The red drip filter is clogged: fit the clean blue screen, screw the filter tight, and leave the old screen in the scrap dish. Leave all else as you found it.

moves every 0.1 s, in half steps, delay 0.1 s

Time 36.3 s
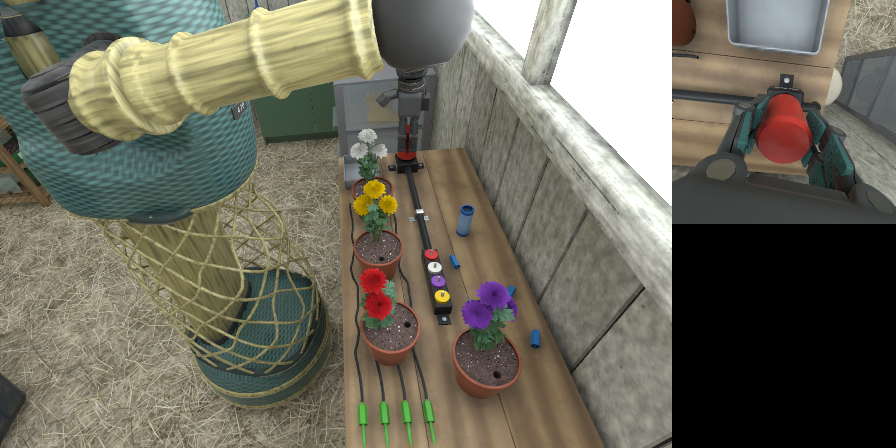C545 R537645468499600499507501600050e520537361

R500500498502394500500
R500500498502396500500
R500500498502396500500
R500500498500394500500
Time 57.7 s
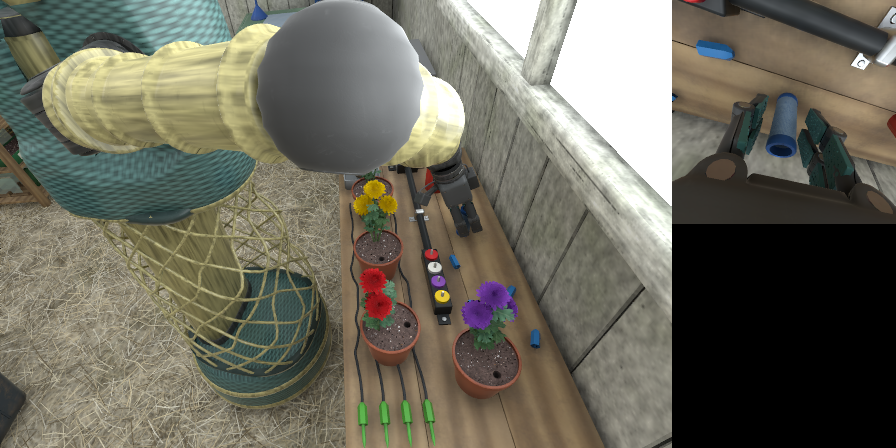C545 R561657399538593500498500600051e498533311

hold
hold
R498496500
R498476500
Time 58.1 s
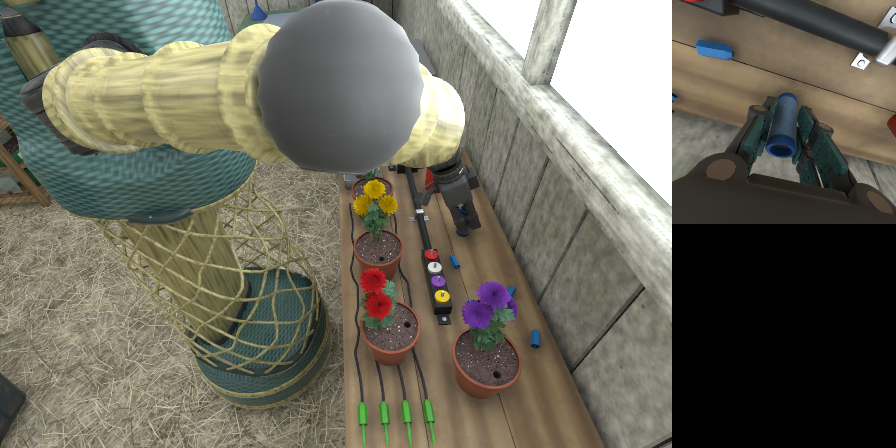C545 R561657400538593500498500600029e498533311

R500452502e485472491
R500424502e477454490
R500404504e471438492
R503392520e476432506
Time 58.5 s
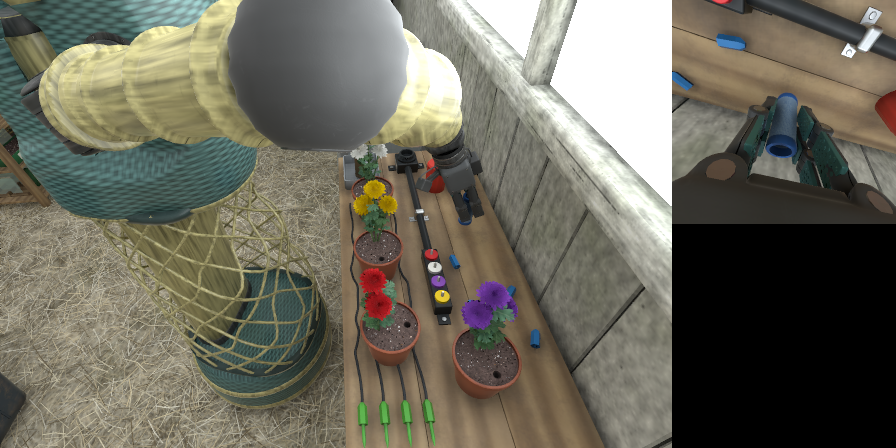C545 R561644400538593501498500600029e495527310

R507396542
R513430573
R515470603
R504496618e556498588
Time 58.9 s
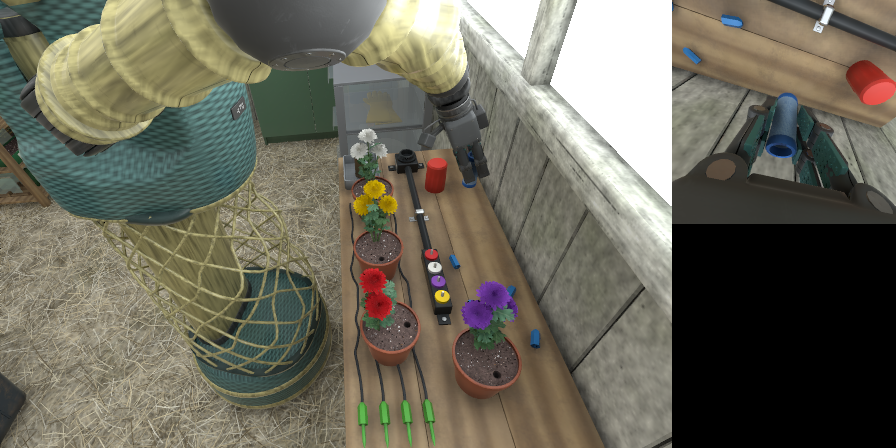C545 R563626411537593500498500600029e493514315

R488502621
R474504616502500500500
R464504615
R456504611e536504586
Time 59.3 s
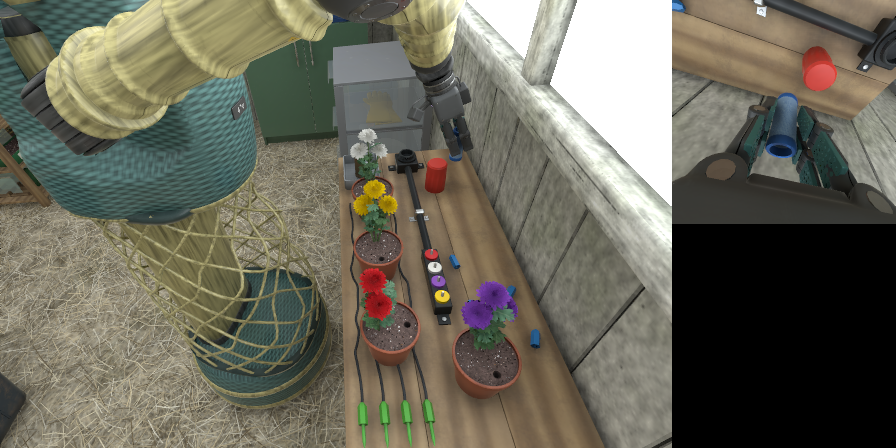C545 R560626436537593500498500600029e504513335

R447504608
R438504592
R435504579
R438506562
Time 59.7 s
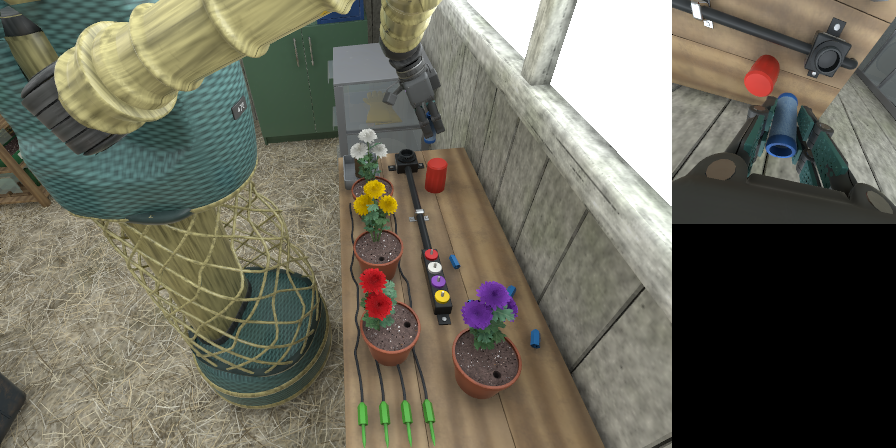C545 R548627458538593500498500600029e511513354

R445512548
R460524531
R477534518e513526519
R490532507
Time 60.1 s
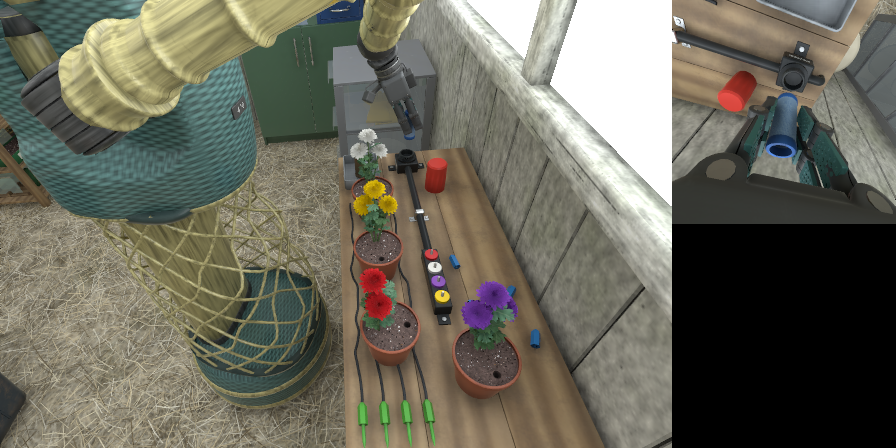C545 R537632468538593501498500600029e514515366

R498522500
R500510500
hold
hold
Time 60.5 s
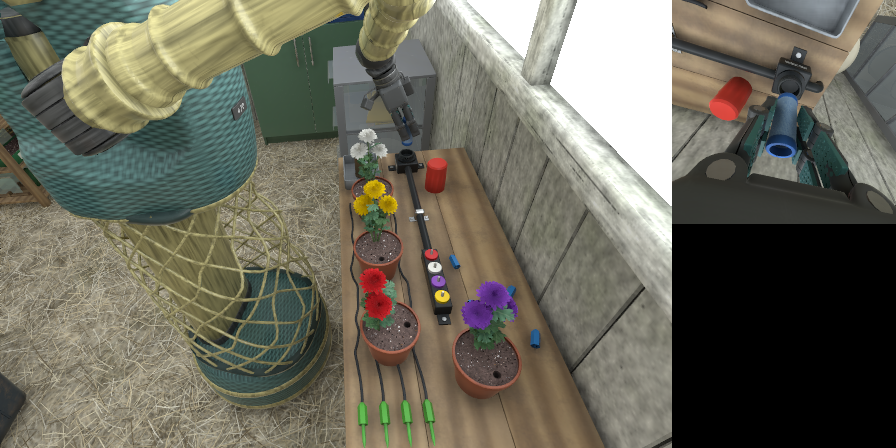C545 R537635468538593501498500600029e515517367

hold
hold
R500512500
R502526502
R502530502
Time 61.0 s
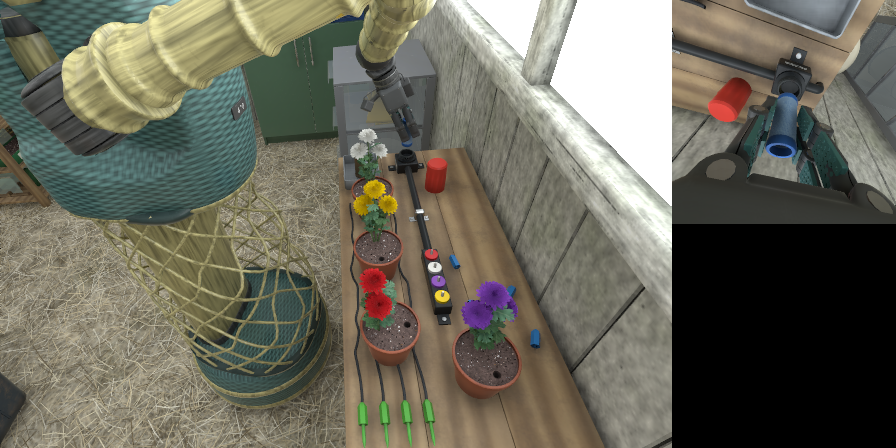C545 R537638468538593501498500600029e516519367

R500528500
R498522500
R498518500
R500516500
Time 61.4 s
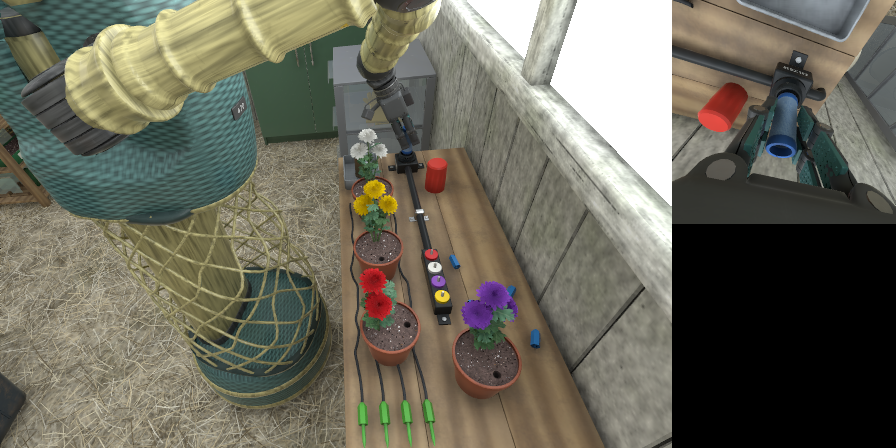C545 R537643468538593501498500600029e517521369

R500516500
R500516500
R500514500
R500508500
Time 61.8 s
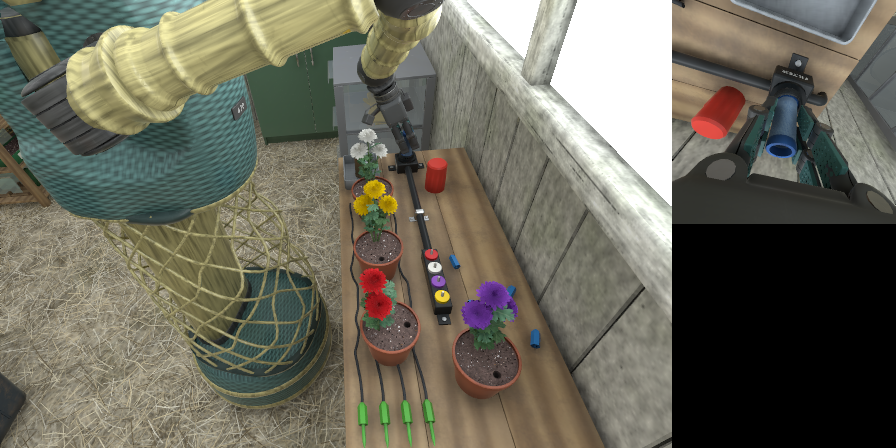C545 R537647468538593501498500600029e518524370

hold
hold
R500500500500500500540
R500500500500500500540
